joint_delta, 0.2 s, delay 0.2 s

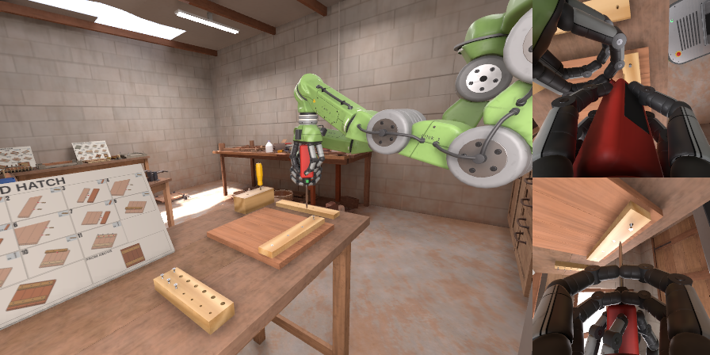R joints 8 22 57 22 154 165 -86, 554 -96 156, -26 72 -65, -94 -34 0, 0, tips 18 -8 130, 18 5 130, -18 6 130, -18 -7 130. L joints -30 22 69 30 103 165 109, 541 -59 210, 6 0 -100, -90 43 -5, 18, tips 21 16 144, 18 -18 145, -18 -16 145, -18 18 145. Torso joints 684. Base. Camera 288 699 364, 46 -86 -21, -89 -46 -6

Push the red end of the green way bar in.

R495493499514505498510500t500501499i500497499m500499499r500503499 L501503497501504501500485t497470484i500544471m500543472r499458473 B500500500
